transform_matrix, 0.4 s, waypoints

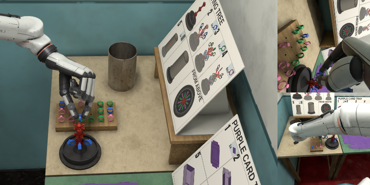R 587 -22 113, -29 -64 -72, 87 -49 9, 0, tips 21 53 177, 23 80 178, 9 64 89, -14 61 80, -31 59 72. Base. Camera 134 -906 1157, 44 57 -69, 83 -56 6
matrix: 0.406 0.868 -0.287 0.587 0.597 -0.489 -0.636 -0.022 -0.692 0.087 -0.716 0.113; gripper: 0.000; thumb: 0.021 0.053 0.177; index: 0.023 0.080 0.178; middle: 0.009 0.064 0.089; ring: -0.014 0.061 0.080; little: -0.031 0.059 0.072
base: 0.000 0.000 0.000

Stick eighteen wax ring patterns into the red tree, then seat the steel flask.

matrix: 0.412 0.866 -0.283 0.580 0.596 -0.491 -0.636 -0.036 -0.689 0.093 -0.718 0.097; thumb: 0.022 0.063 0.174; index: 0.025 0.071 0.175; ring: -0.015 0.060 0.080; little: -0.030 0.059 0.073
